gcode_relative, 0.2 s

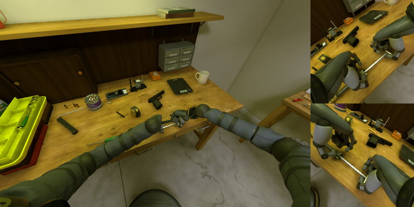R 545 -103 -1, -17 20 -97, 78 63 0, 11, tips 17 28 107, 18 66 108, 7 43 74, -10 40 66, -21 39 60. L 504 -15 19, 4 -24 -97, -99 -16 0, 17, tips 17 -24 107, 17 -69 108, 6 -43 74, -10 -40 66, -21 -39 60. Head 3 46. Camera 129 5 615, 69 4 -72, 5 -100 0

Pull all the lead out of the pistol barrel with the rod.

T1 G91 G1 X0.0 Y0.0 Z0.0 A0.0 B0.0 C0.0 S11.5
T2 G91 G1 X0.4 Y-0.2 Z-1.0 A0.0 B0.0 C0.0 S17.4
